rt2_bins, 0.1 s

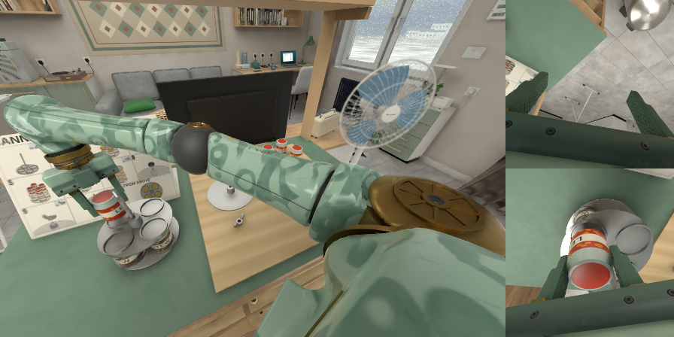R 615 -62 149, -17 1 -98, -9 -100 0, 54. L 443 316 309, 43 -1 -90, -1 100 -1, 110. Base. Head -52 39. Camera 160 -67 489, 48 -61 -63, -78 -62 0

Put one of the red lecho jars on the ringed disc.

0 128 128 123 128 128 128 161 128 128 128 128 128 128 0 128 128 128 128 128
